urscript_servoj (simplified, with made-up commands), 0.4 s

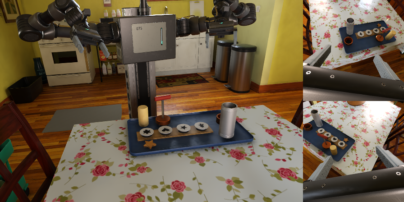R joints 116 76 -79 138 -73 -10 -64, 499 -363 316, 79 21 -58, 46 -83 32, 110. L joints 103 52 -70 130 -73 -9 -51, 539 205 300, 63 -43 -65, -62 -78 -8, 110. Torso joints 628. Base. Camera 1357 -435 458, -86 30 -40, 35 94 -4
right: servoj([2.0238, 1.3259, -1.3836, 2.4031, -1.2749, -0.1737, -1.1251])
right: rq_move(0)
left: servoj([1.7982, 0.9147, -1.2225, 2.2614, -1.2767, -0.1646, -0.8857])
left: rq_move(0)
set_torso([0.628])
set_base([0.000, 0.000, 0.0000])

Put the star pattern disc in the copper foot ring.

right: servoj([2.0250, 1.3286, -1.3818, 2.4026, -1.2754, -0.1702, -1.1274])
left: servoj([1.7995, 0.9115, -1.2233, 2.2621, -1.2786, -0.1662, -0.8817])
set_base([0.030, -0.003, -0.2229])
